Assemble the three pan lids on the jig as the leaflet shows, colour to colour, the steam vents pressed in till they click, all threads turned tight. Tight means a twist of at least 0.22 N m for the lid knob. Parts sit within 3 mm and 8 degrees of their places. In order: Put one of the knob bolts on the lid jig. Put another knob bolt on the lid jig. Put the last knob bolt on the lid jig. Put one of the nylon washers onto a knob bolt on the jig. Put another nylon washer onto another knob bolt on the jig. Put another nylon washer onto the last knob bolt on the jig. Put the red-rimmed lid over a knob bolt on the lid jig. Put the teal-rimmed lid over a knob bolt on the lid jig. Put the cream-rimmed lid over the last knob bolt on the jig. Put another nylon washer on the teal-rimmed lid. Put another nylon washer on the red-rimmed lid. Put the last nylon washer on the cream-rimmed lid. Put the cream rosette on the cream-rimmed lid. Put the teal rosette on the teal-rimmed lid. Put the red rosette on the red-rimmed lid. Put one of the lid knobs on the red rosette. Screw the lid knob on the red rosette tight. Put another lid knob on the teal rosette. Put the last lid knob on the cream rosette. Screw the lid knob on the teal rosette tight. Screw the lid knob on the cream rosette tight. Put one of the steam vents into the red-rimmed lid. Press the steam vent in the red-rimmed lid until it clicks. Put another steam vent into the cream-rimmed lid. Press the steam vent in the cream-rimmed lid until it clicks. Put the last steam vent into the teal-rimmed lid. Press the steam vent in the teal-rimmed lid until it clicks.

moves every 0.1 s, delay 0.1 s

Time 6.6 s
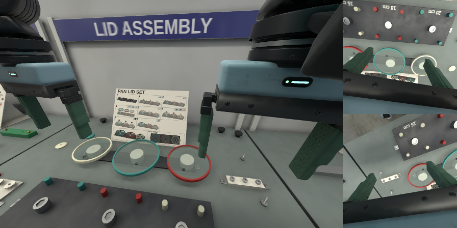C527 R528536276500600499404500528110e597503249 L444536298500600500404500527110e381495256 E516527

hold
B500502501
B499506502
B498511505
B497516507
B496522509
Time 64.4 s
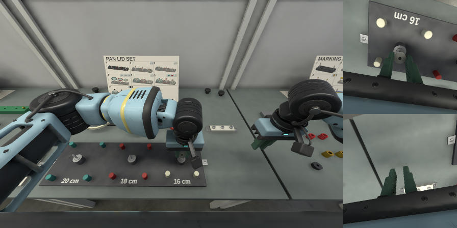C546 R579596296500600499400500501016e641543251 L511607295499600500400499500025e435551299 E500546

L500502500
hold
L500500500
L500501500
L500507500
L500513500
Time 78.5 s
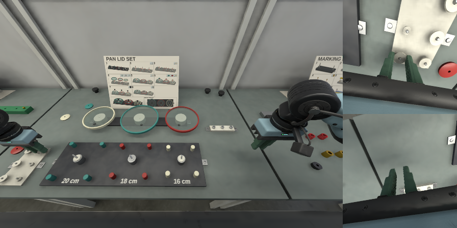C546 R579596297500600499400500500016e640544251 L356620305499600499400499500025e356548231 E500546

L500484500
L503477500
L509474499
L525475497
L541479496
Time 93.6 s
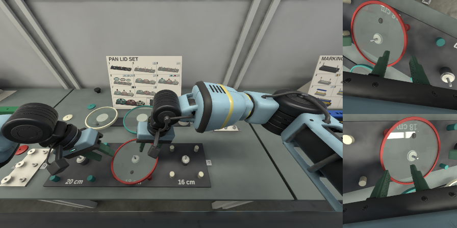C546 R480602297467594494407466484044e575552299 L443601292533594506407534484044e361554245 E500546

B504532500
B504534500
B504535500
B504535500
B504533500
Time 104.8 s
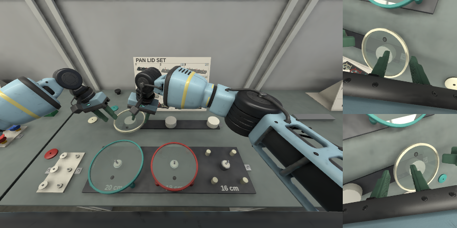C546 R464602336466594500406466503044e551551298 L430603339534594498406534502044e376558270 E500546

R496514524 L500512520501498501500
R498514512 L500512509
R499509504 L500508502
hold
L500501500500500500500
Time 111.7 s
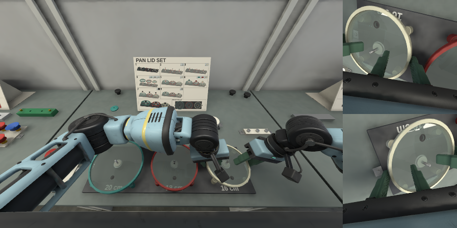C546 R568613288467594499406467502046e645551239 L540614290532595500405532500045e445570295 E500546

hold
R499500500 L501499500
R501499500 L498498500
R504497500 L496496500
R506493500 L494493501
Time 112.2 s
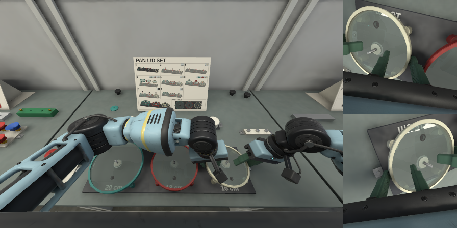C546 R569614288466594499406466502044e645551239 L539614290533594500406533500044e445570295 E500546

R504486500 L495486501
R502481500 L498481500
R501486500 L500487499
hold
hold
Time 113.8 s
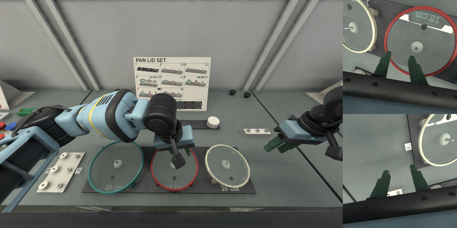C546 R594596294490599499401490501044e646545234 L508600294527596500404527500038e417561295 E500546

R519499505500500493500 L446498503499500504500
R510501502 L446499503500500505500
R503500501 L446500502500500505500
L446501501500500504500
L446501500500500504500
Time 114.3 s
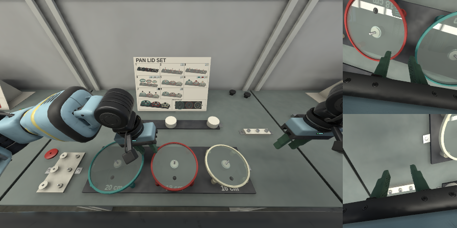C546 R603595297500600498400500501044e646545234 L479599295520598500402520500038e392559284 E500546

L446501499499500504500
L446503499499500504500e463490463
L447504499500500504500e466489461
L447504497500500504500
L447505496500500504500
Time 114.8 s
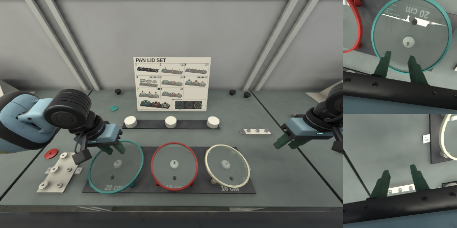C546 R603595297500600498400500501044e646545234 L449600295514599500401514500038e371554264 E500546

L447505496500500504500
L447506495500500504500
L447507494500499504500
L448508493500499504500
L448508493500500503500
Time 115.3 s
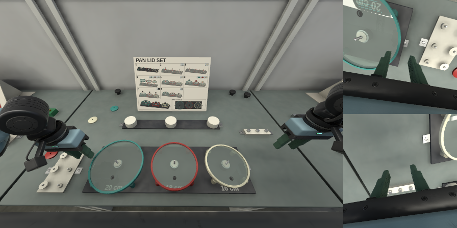C546 R603596297500600498400500501044e646545234 L420603292507600499400507500038e359550240 E500546

L448509493500500503500
L449509492500500504500
L453510492500500504500
L461511493500500503500
L476513495
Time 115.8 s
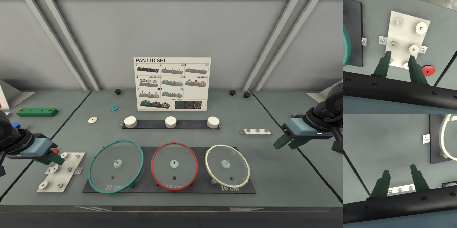C546 R603596297500600498400500501044e646545234 L392608288501600499400501500038e355544221 E500546

L490514498
L497509500
hold
hold
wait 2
L501508500
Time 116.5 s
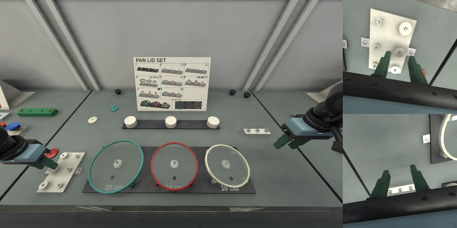C546 R603596297500600498400500501044e646545234 L385613286500600499400500500038e355543217 E500546

L501516500
L501517500
L500513500
L500507500
hold
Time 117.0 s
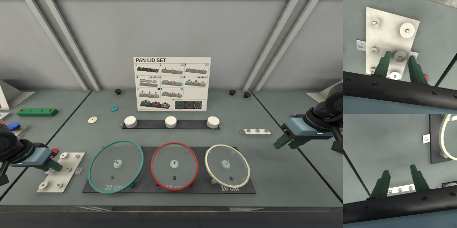C546 R603596297500600498400500501044e646545234 L385620286500600499400500500038e355544219 E500546

hold
L500500500500500500462
hold
hold
hold
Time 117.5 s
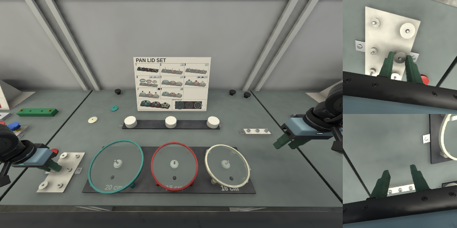C546 R603596297500600498400500501044e646545234 L385620286500600499400500500025e355544219 E500546

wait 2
L500492500
L500484500
L503477500
L508475500
L521475501
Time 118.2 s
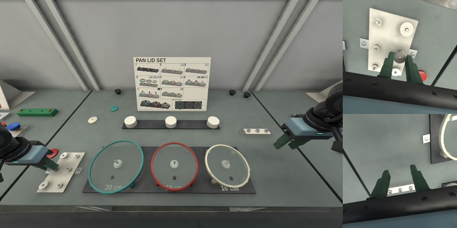C546 R603596297500600498400500501044e646545234 L386614286500600499400500500025e355543218 E500546

L536477503
L545481504
L548485505
L549489507e508510543
L549492511
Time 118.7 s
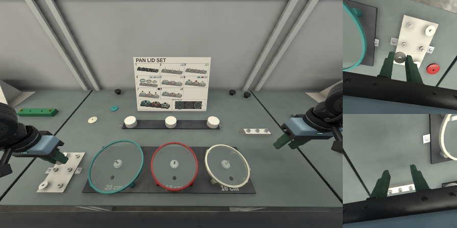C546 R603596297500600498400500501044e646545234 L405602288500600499400500500025e356547229 E500546

L549495512
L550500510
L551502506
L550503501e526509545
L545503495
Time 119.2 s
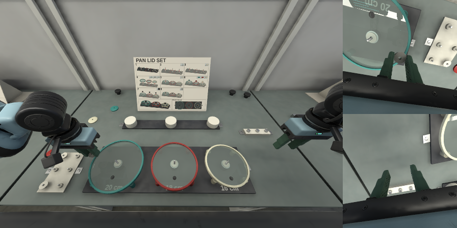C546 R603596297500600498400500501044e646545234 L433601293500600499400500500025e366554256 E500546

L537504491
L523508492
L511511496
L503507499
hold
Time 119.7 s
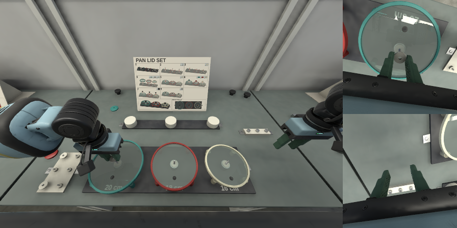C546 R603596297500600498400500501044e646545234 L449604290500600499400500500025e376557269 E500546

L500500500
hold
L500501500
L500503500
L500506500
L500507500
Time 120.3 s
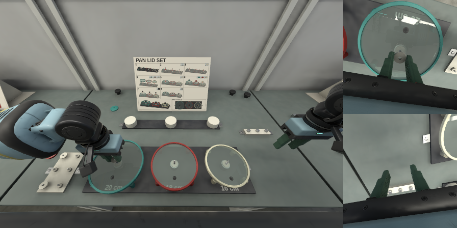C546 R603596297500600498400500501044e646545234 L449605290500600499400500500025e376558269 E500546

L499506500
hold
L500502500
hold
hold
L500501500
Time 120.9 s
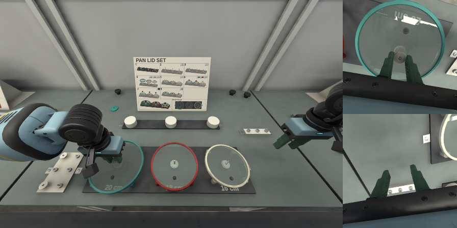C546 R603596297500600498400500501044e646545234 L449608290500600499400500500025e376559269 E500546

L500505500
L500509500
L500510500
L500509501
L500505500
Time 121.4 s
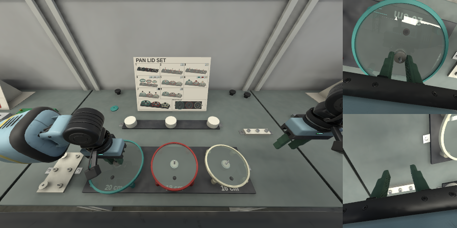C546 R603596297500600498400500501044e646545234 L449611290500600499400500500025e376561268 E500546

L500502500
hold
hold
L500501500500500500512
hold
hold
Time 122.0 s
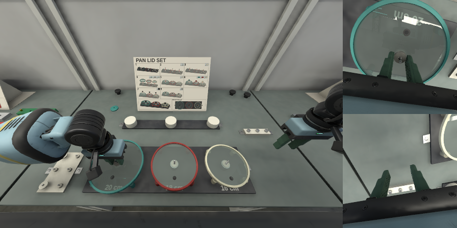C546 R603596297500600498400500501044e646545234 L449612290500600500400500500032e376561268 E500546

hold
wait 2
L499488500
L496475501
L483473506
L468479510
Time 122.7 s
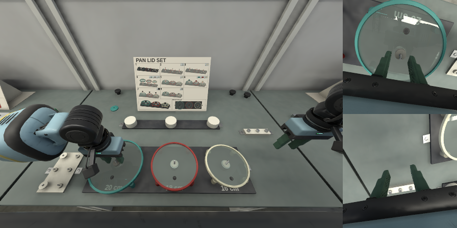C546 R603596297500600498400500501044e646545234 L449607291500600500400500500037e375559268 E500546

L455487509
L449494505e473484458
L447498504
L447500506
L447504508
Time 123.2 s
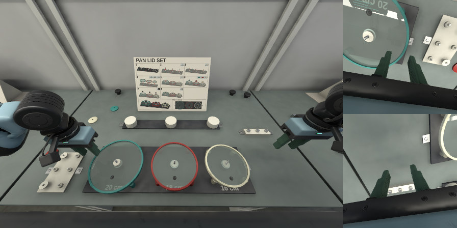C546 R603596297500600499400500501044e646545234 L425601295500600499400500500037e363551250 E500546

L448507509
L448511508
L450515507
L455517507
L463517506
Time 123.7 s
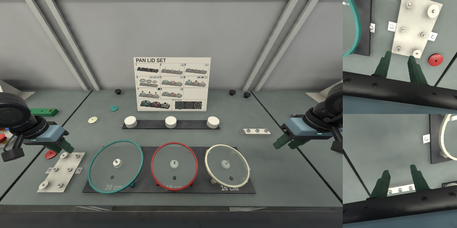C546 R603596297500600498400500501044e646545234 L396605299500600499400500500037e357548233 E500546

L477517504
L491516502
L498510500
L500503500
hold
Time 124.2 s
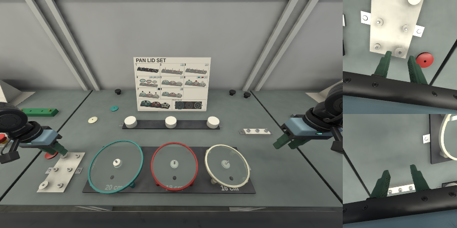C546 R603596297500600498400500501044e646545234 L385614300500600499400500500037e356548230 E500546

hold
hold
hold
L501500500
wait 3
L500508500
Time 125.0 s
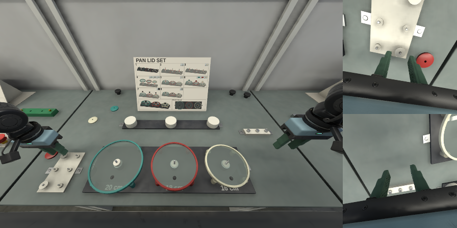C546 R603596297500600498400500501044e646545234 L386614300500600499400500500037e356548230 E500546

L500515500
L500516500
L499512500
L500507500
L500502500
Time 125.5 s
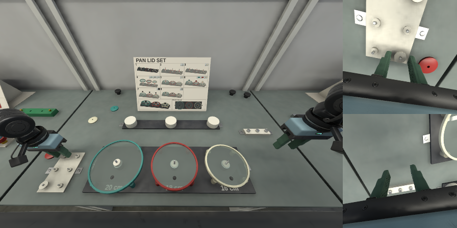C546 R603596297500600498400500501044e646545234 L385620300500600499400500500037e356549231 E500546

hold
L500500500500500500463
L500500500
hold
hold
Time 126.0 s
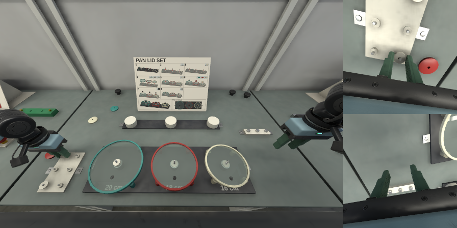C546 R603596297500600498400500501044e646545234 L386620300500600499400500500025e356550231 E500546

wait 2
L500492500
L500484500
L503477500
L509474499
L526475498
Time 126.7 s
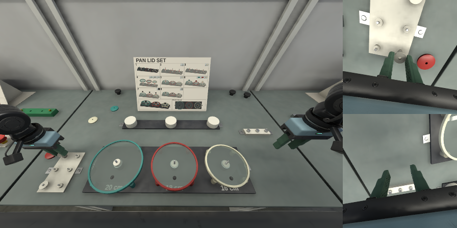C546 R603596297500600498400500501044e646545234 L386614300500600499400500500025e356548230 E500546

L542480496
L551485496e506503525
L553488496
L553489496
L553491495
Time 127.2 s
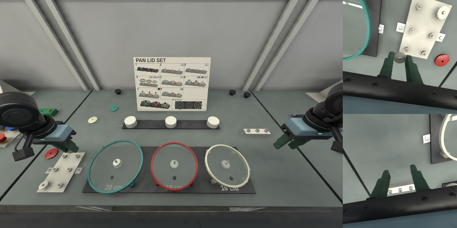C546 R603596297500600498400500501044e646545234 L408603299499600500400499500025e359549240 E500546

L554493495
L554494495e521505542
L554495495
L554496495
L555498495
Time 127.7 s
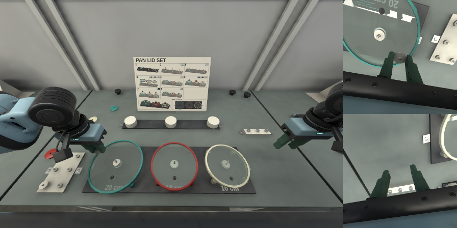C546 R603595297500600498400500501044e646545234 L437599296499600499400499500025e369553262 E500546

L554499496
L554500496
L554501495
L555503495
L555504495e551500528
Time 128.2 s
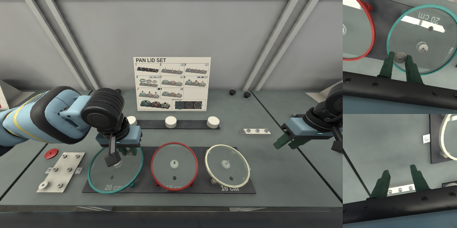C546 R603595297500600498400500501044e646545234 L467599293499600499400499500025e392557284 E500546

L554503495e550488525
L553503495e551488520
L549504495e548497514
L543504496e543501509
L528508497
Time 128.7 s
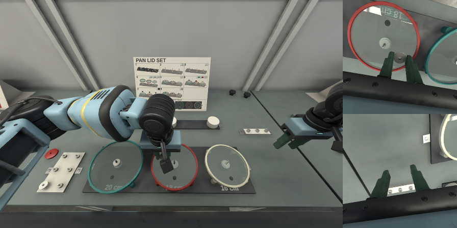C546 R603596297500600498400500501044e646545234 L496601291499600500400499500025e420555297 E500546

L514510499
L504508500
hold
hold
hold
